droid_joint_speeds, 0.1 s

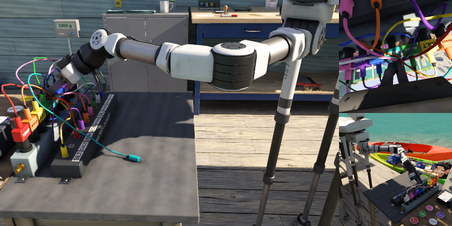R joints -34 89 90 89 -52 -50 -49, 960 -164 146, 75 -26 -61, 34 94 0, 13. Torso joints 624. Base. Camera 862 699 479, -26 -85 -46, -95 30 -1

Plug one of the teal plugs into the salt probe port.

[0.00, 0.01, 0.02, 0.00, 0.00, 0.01, -0.01, 0.74, 0.003, 0.000, 0.000, 0.00]
